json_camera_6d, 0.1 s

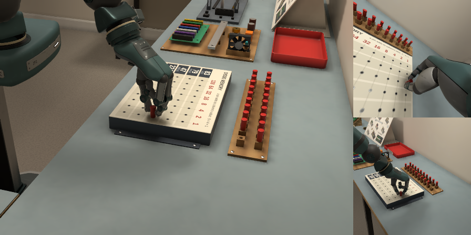R -46 -19 809, -4 86 51, 78 35 -53, 2, tips 16 35 124, 17 59 125, 6 45 63. Camera 447, 4 -86 -51
{"arm": {"position": [-0.046, -0.019, 0.809], "rotation": [0.629, -0.373, 0.682, 0.776, 0.349, -0.526], "gripper": 0.002, "thumb": [0.016, 0.035, 0.124], "index": [0.017, 0.059, 0.125], "middle": [0.006, 0.045, 0.063]}}

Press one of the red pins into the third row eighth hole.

{"arm": {"position": [-0.044, -0.029, 0.802], "rotation": [0.629, -0.375, 0.681, 0.777, 0.348, -0.525], "gripper": 0.003, "thumb": [0.016, 0.034, 0.124], "index": [0.017, 0.060, 0.125], "middle": [0.006, 0.045, 0.063]}}
